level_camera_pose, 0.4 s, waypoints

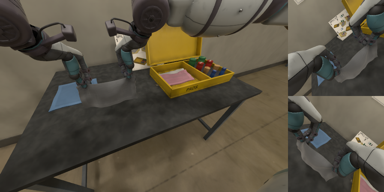R -70 220 386, 0 100 -1, -56 1 83, 0, tips 24 49 152, 29 68 154, 8 62 155. L -238 220 317, 0 100 0, 18 0 -98, 0, tips 26 -51 152, 38 -67 155, 6 -63 153. Base. Head -22 42. Camera 432, 0 67 74, 100 0 0
R482555347500600499444501583000t500500500i500500500m500500500 L440555329500600500518500402000t500500500i500500500m500500500 B500500500 E500500

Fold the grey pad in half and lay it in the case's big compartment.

R482555346501600499444501583000t502529487i499481491m499488493 Lt500470486i491521490m500507496 B500499500
